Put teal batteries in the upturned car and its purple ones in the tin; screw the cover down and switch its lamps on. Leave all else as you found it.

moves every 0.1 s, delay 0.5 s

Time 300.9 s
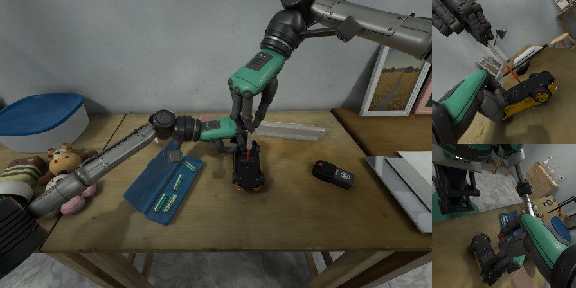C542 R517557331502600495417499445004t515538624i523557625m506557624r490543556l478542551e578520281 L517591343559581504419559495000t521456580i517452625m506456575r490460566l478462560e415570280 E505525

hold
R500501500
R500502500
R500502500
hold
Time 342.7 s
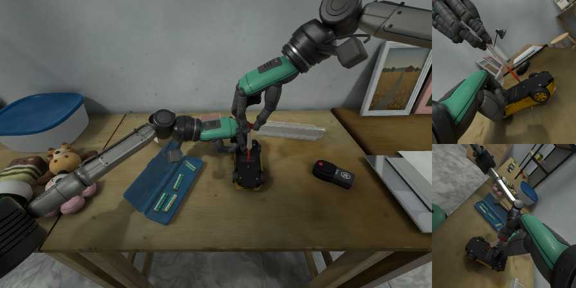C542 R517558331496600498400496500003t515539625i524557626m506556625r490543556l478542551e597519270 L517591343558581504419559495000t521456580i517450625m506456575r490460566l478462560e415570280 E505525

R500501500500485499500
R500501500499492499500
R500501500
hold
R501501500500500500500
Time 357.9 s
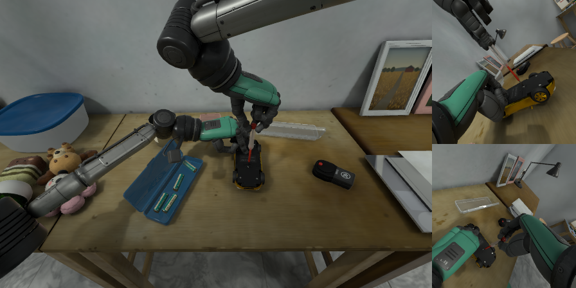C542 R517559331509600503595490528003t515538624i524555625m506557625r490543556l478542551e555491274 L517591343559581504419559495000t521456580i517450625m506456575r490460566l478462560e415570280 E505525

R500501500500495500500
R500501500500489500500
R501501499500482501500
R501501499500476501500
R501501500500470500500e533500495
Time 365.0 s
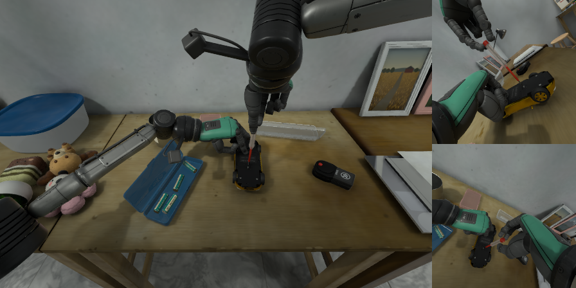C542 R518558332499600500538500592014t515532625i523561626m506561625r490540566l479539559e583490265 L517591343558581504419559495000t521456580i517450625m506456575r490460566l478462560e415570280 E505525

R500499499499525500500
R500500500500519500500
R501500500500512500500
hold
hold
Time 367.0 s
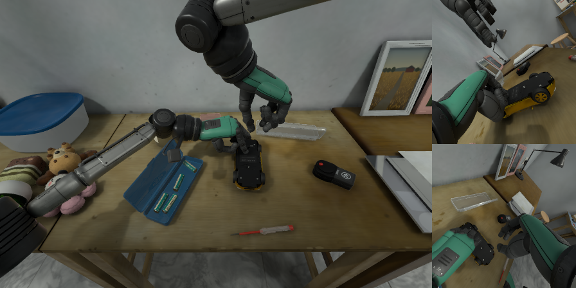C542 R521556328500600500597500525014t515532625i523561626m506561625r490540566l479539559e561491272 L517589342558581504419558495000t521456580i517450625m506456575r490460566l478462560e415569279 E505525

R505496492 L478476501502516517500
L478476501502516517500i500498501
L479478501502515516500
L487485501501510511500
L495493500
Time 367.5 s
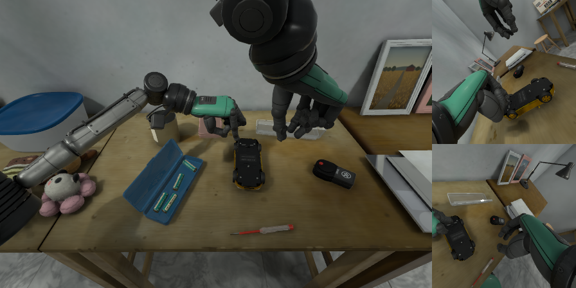C542 R530549313500600501590500543014t515532625i523561626m506561625r490540566l479539559e578483261 L510577343544590497411544510000t521456580i518453624m506456575r490460566l478462560e415559285 E505525

hold
hold
hold
Lt500500502i499497501
Lt499502518i498483504
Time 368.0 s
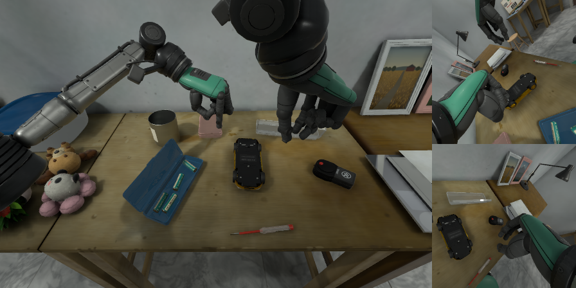C542 R531549312501600500590499544014t515532625i523561626m506561625r490540566l479539559e580483259 L500568343520598493408521531000t521456580i518452625m506456575r490460566l478462560e422545292 E505525

Lt496519538i497463503
Lt495542539i498457500l501500500
Lt496551522i500461495
Lt498535505i500475495
Lt499517498
Lt499507498
hold
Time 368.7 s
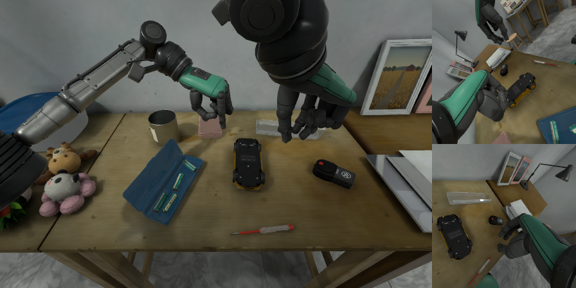C542 R531549312501600500590499544014t515532625i523561626m506561625r490540566l479539559e580483259 L500568343520598493407521532000t520459602i516434628m506456575r490460566l478462560e422544292 E505525

Lt500502500
hold
Rt500498500i501504500m500501500
Rt500487502i501517503m500510502r500499508l500499503
Rt500471502i499532502m500523503r499502529l501497517
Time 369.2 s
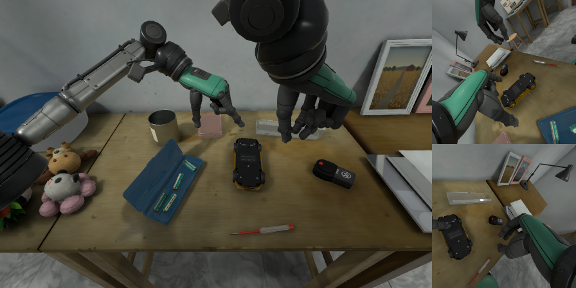C542 R531549312501600500590499544014t515532625i523561626m506561625r490540566l479539559e580483259 L500568343520598493407521532070t515511623i515395624m506456575r490460566l478462560e422544292 E505525

Rt500463499i498535499m498536501r497535552l498514542
Rt501470496i497526495m498534498r496558545l493549543
Rr499556522l492562523
Rr501529503l494545501
Rr501515498l500520493
Rt500499500l501508496
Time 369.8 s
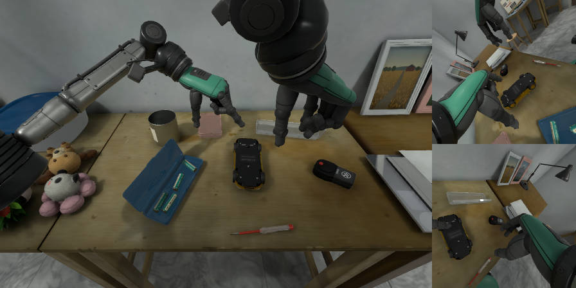C542 R531549312501600500590499544056t514511627i524587629m506578628r490539588l480536572e580483259 L500568343520598493407521532072t515513623i515395624m506456575r490460566l478462560e422544292 E505525

hold
Rl500502499
hold
R503501501502499499500 L500500499500501500500t500492501i500503501
R512506507508493492500 L501500499501502501500t500486502i500509502e502495501
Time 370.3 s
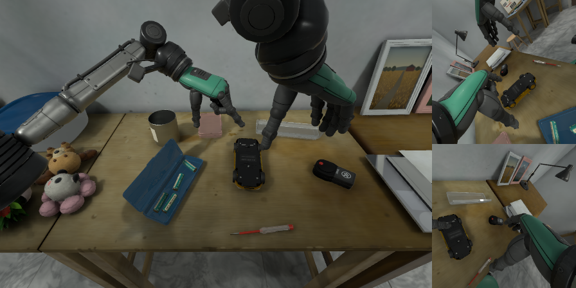C542 R531549312501600500590499544096t515488623i521606624m504606626r488604622l472601604e580483259 L500568343520598493407521532072t515513623i515395624m506456575r490460566l478462560e422544292 E505525

R523510512515488486500e510504498 L502501499501504502500t500486500i500512501
R529513515519485482500e515508500 L502500499501504502500t500488494i500510500
R531515516520484482500e519516503 L502501499500505502500t500488487i500506498
R530514517520484481500e518514502 L502499499501505501500t501489484i500507489
R530515516520484481500e519518503 L502501498501505502500t501491488i501511482
R530515515521484481500e521523504 L502501498501504502500t501489494i501510485
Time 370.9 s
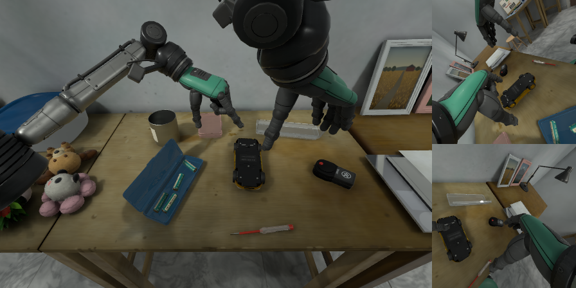C542 R533550314504600504588494547096t515488623i521606624m504606626r488607622l472604602e580483259 L500568343519598493408521533061t515505624i515400626m506456575r490460566l478462560e423544292 E505525

R530516515521484482500e528529503 L502500499501504502500t501490498i501510493
R531517516521484483500e531537501 L502500499501504502500t501489499i501510498
R529518516521485487500e533541497 L502500499501505502500t501493500i502511500
R520518512520490501500e533543494 L502500498501505502500i501505500
R510517507517495516500e529547493 L501501498501505501500t500498500i500505500e504499500
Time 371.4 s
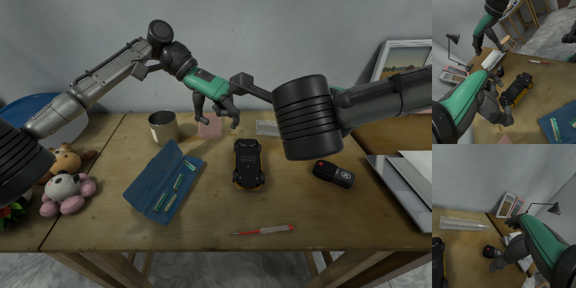C542 R549556323529587540564451559096t515488623i521606624m504606625r488607622l472604602e589489259 L500569343516598493410517541032t516484608i515419615m506456575r490460566l478462560e426542293 E505525

R501513504512499526500e526548490 L501500498501505501500t499505500i500502499
R496510501508501529500e521546489 L501500499501505502500t500502499i501505498m500500498r500500498l501499499
R493508499506503530500e515542491 L502500499501504502500t500498500i500502500m501500500r501500500l501499500
R491509498505503531500e510538493 L502501498500504502500m500500501r500500501
R490507499504503531500 L501499499t501500500m500500501r500500501
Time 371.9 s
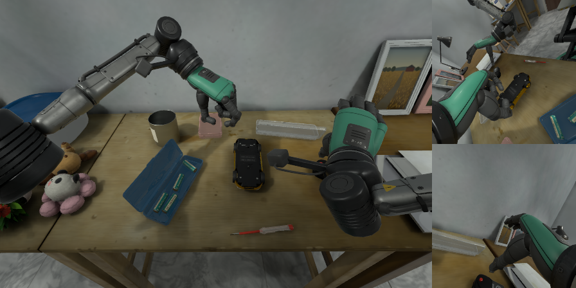C542 R562564332531560574537421549096t515488623i521606624m504606625r488607622l472604602e603507259 L501569342512599494413514548010t518471607i518434608m506456575r490460566l478462560e429541294 E505525

R490508499504502531500e504523494 Lt501498499i501504499m500500499r500500499l500500499
R489508498504502531500e504526492 Lt500499500i500501500m500499500r500500499l500501500
R490509498504503531500e504531490 Lt499498499i500502499m500499500
R490509498503503531500e503532489 Lt499500500i500498500m500500501r500500501
R491508499503502528500e502528489
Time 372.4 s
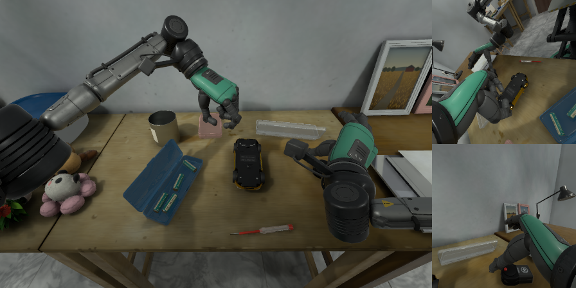C542 R559569333504556583572441536096t515488623i521606624m504606625r488607622l472604602e612529255 L502569342509599494417511555008t517470606i518437608m506457574r490460566l479461560e432539295 E505525

R494505499502501517500 L500500500t500500501l500499500
hold
hold
R500500499500500500500
hold
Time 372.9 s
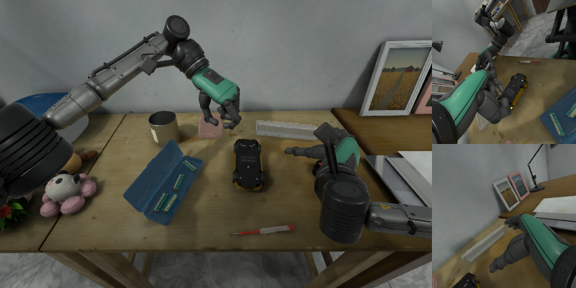C542 R553574333480546587595486529096t515488623i521606624m504606625r488607622l472604602e614543251 L502569342509599494417510555006t517469606i518439607m506456574r490460566l479462560e433539295 E505525

Ri500497501m500499500
R492499497499502500500t500502501r500497500l500498501e493508507
R479498493498505499500t500506502i500495502m500498500e482520519
R469499490497506499500t500502501i500500501m500498500e471529526
R467499489496507499500e466533527
R473498491497506500500e469528520
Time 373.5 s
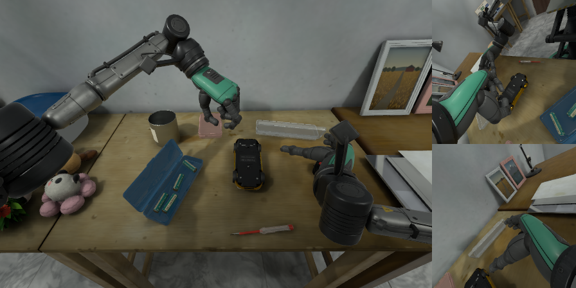C542 R552574333475541588596500528096t515488623i521606624m504606625r488607622l472604602e615547249 L502569342509599494417511555006t517469607i518437607m506456574r490460566l479461560e433539295 E505525

R482499494498504500500e477520512
R486498497e483518505
R480497497501498500500e475543492
R484497497500499500500e463571473
R498501497499504500500e461569465
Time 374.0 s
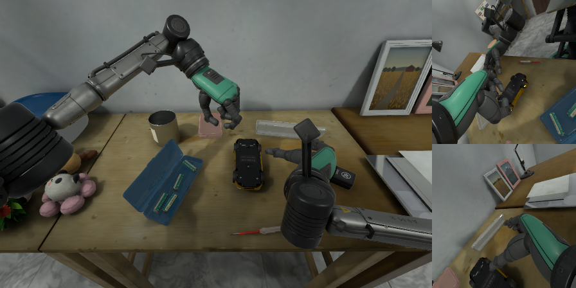C542 R540574329483545588598500519096t515491624i521602626m504604625r488604622l472602603e605556258 L502569342509599494417511555006t517469607i518437607m506456574r490460566l479461560e433539295 E505525

R504502497499506499500e471541476
R497501496500505499500e479518492
R483499494499504499500e464521495
R473499492498506499500e440532487
R468499490496507500500e426533481
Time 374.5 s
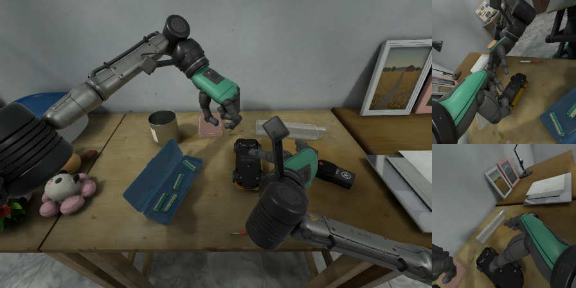C542 R532573327484547587598501518096t515490624i521601626m504604625r488604622l472602603e592576257 L502569342509599494417511555006t517469607i518437607m506456574r490460566l479461560e433539295 E505525

R469498489496508500500e430522480
R479498492e455510487
Re482503494
hold
R501500500
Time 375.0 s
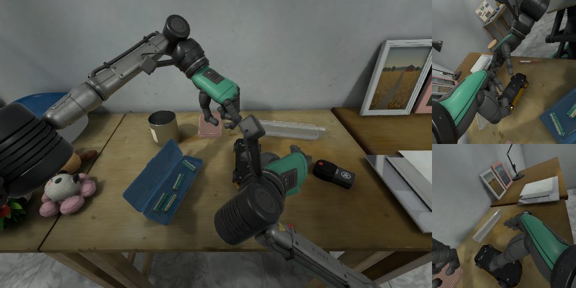C542 R527574324493550586600500508096t515490624i521601626m504604625r488604622l472602603e572593249 L502569342509599494417511555006t517469607i518437607m506456574r490460566l479461560e433539295 E505525

hold
R498504501500502500500t500504501i500498500m500495500r500496500l500499501
R497513505500504500500t500505501i500501500m500499500l500497502e490503494
R495521508500506500500t500502500m500499500r500499500l500501500
R494524509500507500500i500504499r500499500l500498501
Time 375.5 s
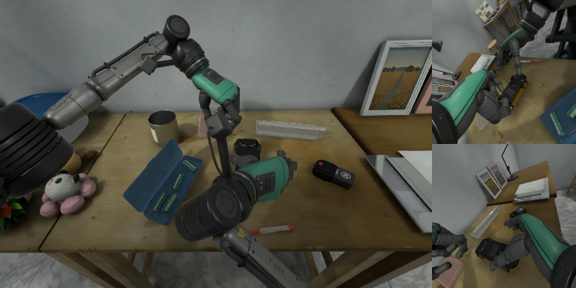C542 R520574322498553585600500502096t515490624i521601626m504604625r488604622l472602603e553599244 L502569342509599494417511555006t517469607i518437607m506456574r490460566l479461560e433539295 E505525

R494522509501506500500t500503501i500501500m500498500
R496521508500505500500t500508502i500498500m500497500
R498519507500504500500t500510502i500496501m500496500
R499517506t500497499i500499500m500499500
R499515505500500500500t500495499m500499500
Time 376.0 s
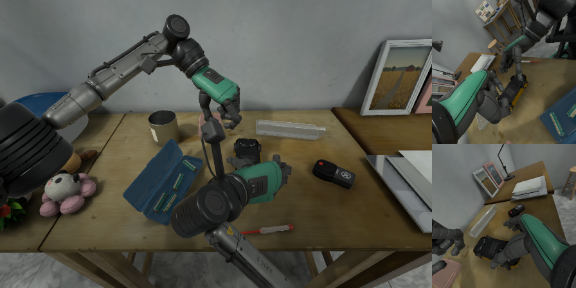C542 R519579324503553585600500496093t515494624i521601626m504602625r488601622l472601604e550599242 L502569342509599494417511555006t517469607i518437607m506456574r490460566l479461560e433539295 E505525

R500514504t500493498i500501499m500501500
R501511503
R501506502
hold
hold
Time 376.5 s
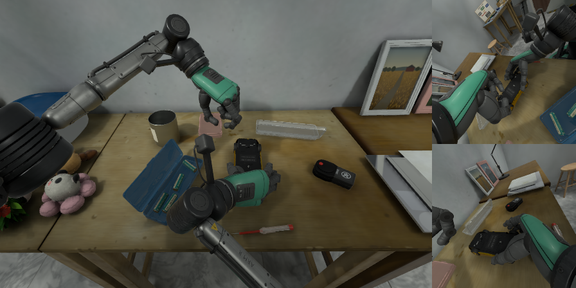C542 R517589328509552585599500489084t515499626i521598626m504598625r488600622l472598606e546600241 L502569342509599494417511555006t517469607i518437607m506456574r490460566l479461560e433539295 E505525

hold
hold
hold
R500498500
hold
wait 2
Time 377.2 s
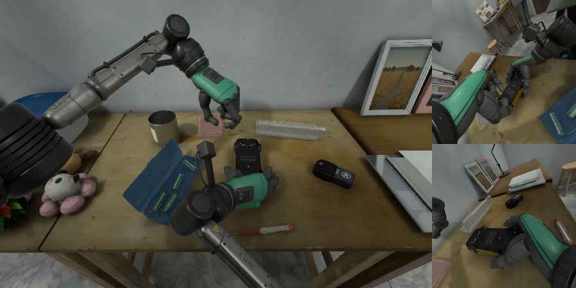C542 R518593329509553585599500490090t515494624i521599625m504599625r488600622l472598606e547600240 L502569342509599494417511555006t517469607i518437607m506456574r490460566l479461560e433539295 E505525

Rt500506500i500495500m500495500r500495500l500495502
Rt500511500i500489500m500490500r500490500l500490504
Rt500512500i500488500m500488500r500488500l500488503
Rt500512500i500489500m500488500r500488500l500495501
Rt500502500i500499500m499500500r500494500l500499499
Rt500510500i500498500m500500499r500499500l499503498
Rt500519499i500494500m500498499r500498500l499504498
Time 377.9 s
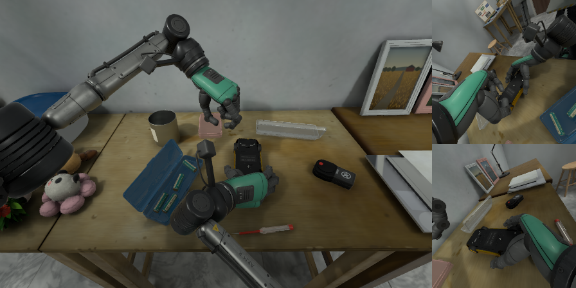C542 R518593329509553585599500490087t515496624i521597625m504598625r488598622l473596607e547600240 L502569342509599494417511555006t517469607i518437607m506456574r490460566l479461560e433539295 E505525

Rt500524498i500490500m500495499l499504498
Rt500521499i500489500m500494500
Rt500522498i500485499m500490499r500495500l499500498
hold
hold
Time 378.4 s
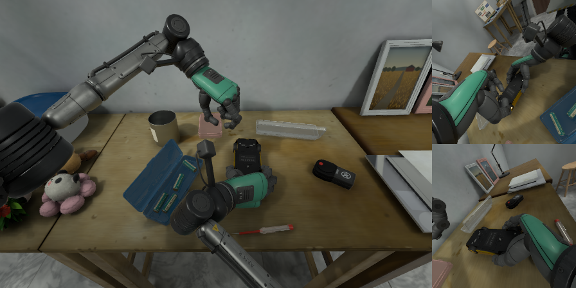C542 R518593329509553585599500490067t516506624i521586625m504588625r488588622l473583611e547600240 L502569342509599494417511555006t517469607i518437607m506456574r490460566l479461560e433539295 E505525

Rr501495500
hold
hold
hold
hold
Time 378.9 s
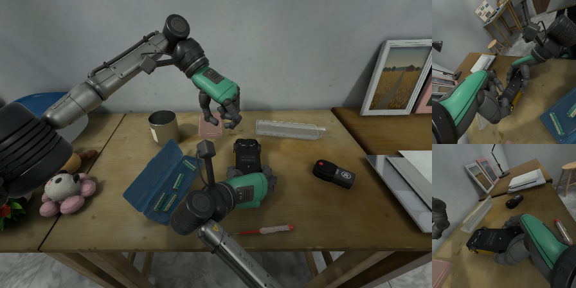C542 R518593329509553585599500490062t516510624i521586626m504588625r487590622l473582610e547600240 L502569342509599494417511555006t517469607i518437607m506456574r490460566l479461560e433539295 E505525

hold
L512511493499496503500t500499499
L523523487497492507500t501496498i500503499m500500499r500500499l500500499
L530530483496489509500t500499500i499501500m500500499l501500500
L529528484496489508500t500497499i500503499m500500499r500500499l500500499
L526528484496491507500t501495498i501504498m500500497r500500497l500500497
L522527486497493505500t500502501i500499501m500500501r500500501l500500501
L515525488499495503500t500503502i500498502l500500501e502508498
L509521491e498507498
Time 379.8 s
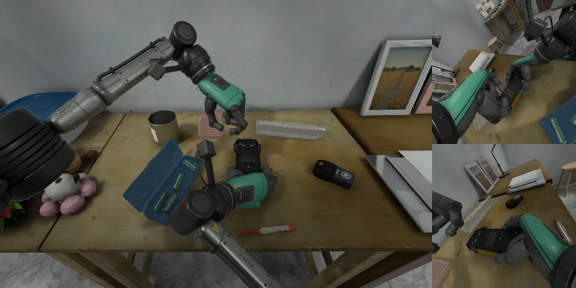C542 R518593329509553585599500490062t516510624i521586625m504588625r488590622l472583609e547600240 L506574339505600493414508551005t517467606i518438607m506456574r490460566l479461559e434541295 E505525

L503513495
hold
hold
hold
hold
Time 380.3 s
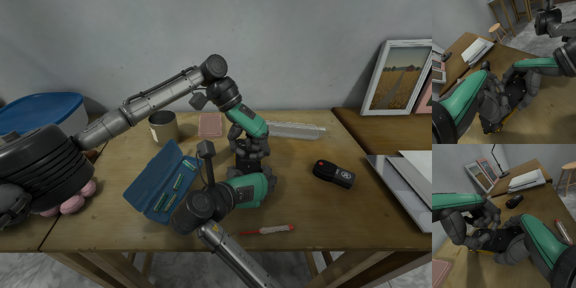C542 R518593329509553585599500490062t516510624i521586625m504588625r488590622l472583609e547600240 L518588331495599487407500538003t518466606i518439608m506457574r490460566l479461559e438547294 E505525

hold
L500503500498500497500
L500507500497500494500
L500508500498500494500
L500506500
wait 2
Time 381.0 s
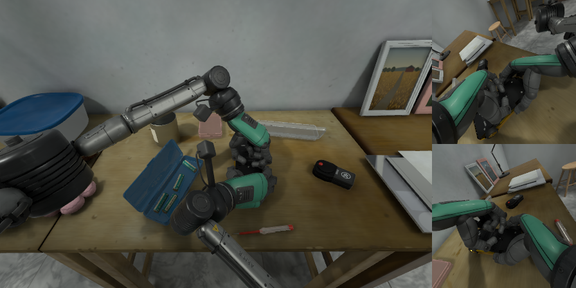C542 R518593329509553585599500490062t515510624i521586625m504588625r488590622l472583609e547600240 L518591330495599488407500537004t518467607i518439608m506457574r490460566l478461559e437548294 E505525

hold
Lt499495500i500505500
hold
L500501499i500506499
L500500500i501506499
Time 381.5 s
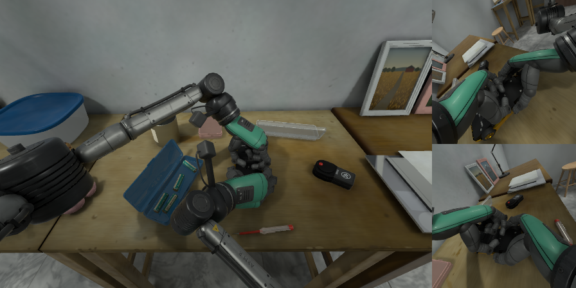C542 R518593329509553585599500490062t515510624i521586625m504588625r488590622l472583609e547600240 L519594330501599485407507537004t518467606i518439608m506457574r490460566l478461559e436552293 E505525

Li501505500
Lt500499500i500500501
Lt500497500i499499500
Lt500496500
Lt500496500
L500499499t501500499i501503498m500500499r500500499
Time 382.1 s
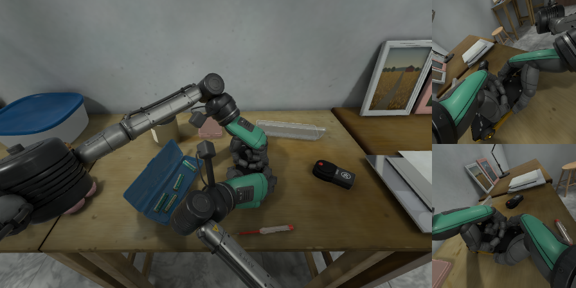C542 R518593329509553585599500490062t515510624i521586625m504588625r488590622l472583609e547600240 L519594330501599485407507537000t517462606i519445608m506457574r490460566l478461559e436552293 E505525

Lt501499498i501505498m500500497r500500497l501500498
Ri498486499 Li501505498
Lt501497498i501505498m500500497r500500497l501500497
Lm500500497r500500497
Lm500500497r500500497l500500498
L500500500t500496498m500500497r500500497l500500498
Lm500500497r500500497l500499498
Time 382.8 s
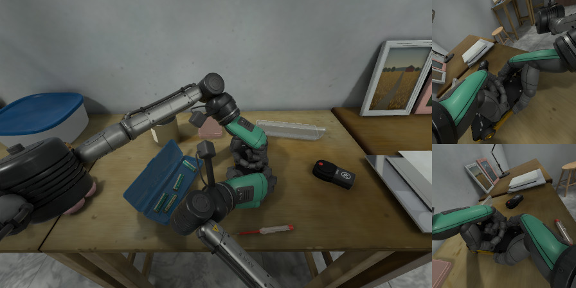C542 R518593329509553585599500490062t515510624i521586625m504588625r488590622l472583609e547600240 L519594330501599485407507537000t518460606i519446608m506456573r490460565l479461559e436552293 E505525

Lm500500497l500499498
Lm500500497r500499498l500499498
hold
Lm500499498r499499498l500499498
hold
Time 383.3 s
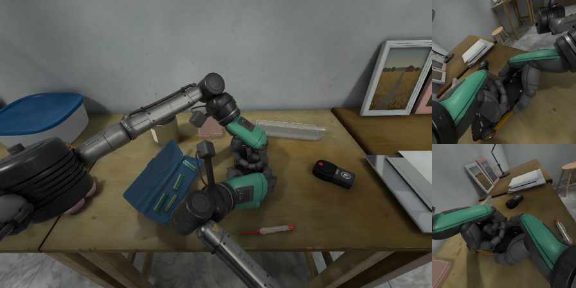C542 R518593329509553585599500490062t515510624i520586625m504588625r488589622l472583609e547600240 L519594330501599485407507537000t518460606i519446608m507456568r491460560l479460554e436552293 E505525

L500500500500497501500
L500500500499491502500r500498499
L499500500499486502500
L499500500500484502500
L500500500500483502500
L500500500500483503500
L500500499500484503500
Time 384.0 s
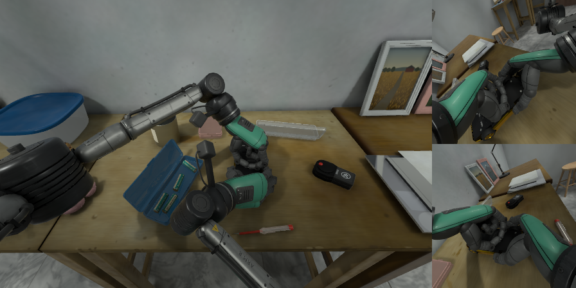C542 R518593329509552585599500490062t515510624i520586625m504588625r488589622l472583609e547600240 L519594330501599485407506536000t518460606i519446608m507455563r490459556l478458551e436552293 E505525

L500500499500484502500
L500500499500484502500
L500500500499484502500
L500500500499484503500
L500500500500483503500
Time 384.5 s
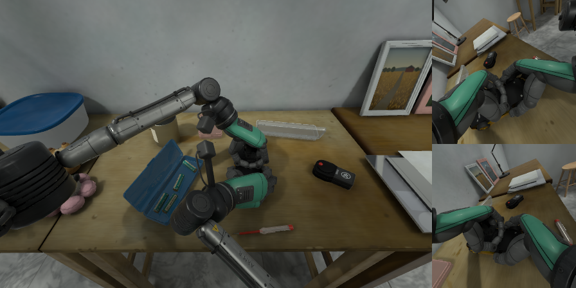C542 R518593329509552585599500490062t515510624i520586625m504588625r488589622l472583609e547600240 L519594330501599485400502510000t517460606i519447608m507455563r490457556l478458551e429552292 E505525

L500500499500483503500
L500500499500484502500
L501500499500484502500
L501500500500484502500
L500499500500484503500
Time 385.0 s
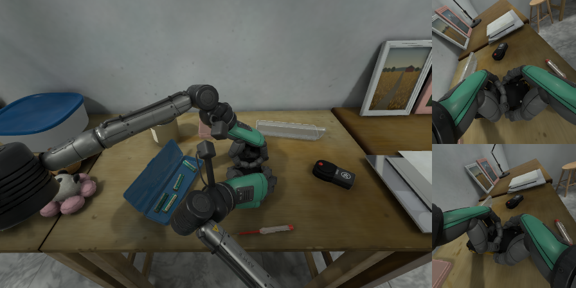C542 R518593329509552585599500490062t515510624i520586625m504588625r488589622l472583609e547600240 L519594330501599484402498481000t517460606i519447608m507455563r490457556l478458551e423551291 E505525

L500500500499484503500
L500500500500487502500t502495498m500500499
L500500500500493501500
hold
hold
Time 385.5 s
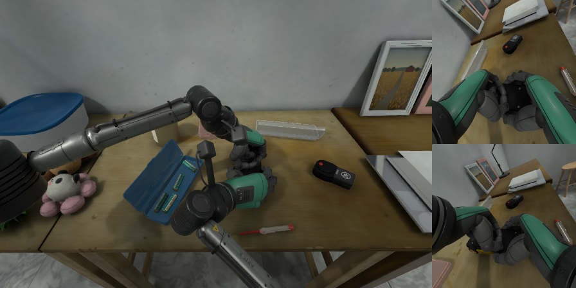C542 R518593329509552585599500490062t515510624i520586625m504588625r487589622l472583609e547600240 L519594330501599485411494454000t516461606i520447608m507455563r490457556l478458551e420550290 E505525

L500500500500498501500
L500500500499489502500
L500501499499478504500
L500501499499471505500t503495497
L500501500499470505500
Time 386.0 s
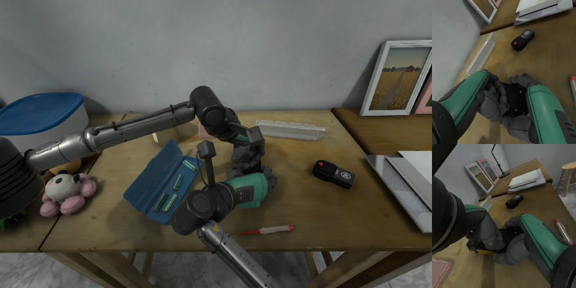C542 R518593329509552585599500490062t515510624i520586625m504588625r487589622l472583609e547600240 L519594330501599485421492439000t516461606i520447608m507455562r490457556l478458551e420549290 E505525

L500501500499470505500
L499500500499469506500
Rt499522497i501486499 L499500500499469506500t500495497i500505496
L500500500499470506500t500496498i500503498
L500500500499472505500i500502499m500500501r500500501l500500501
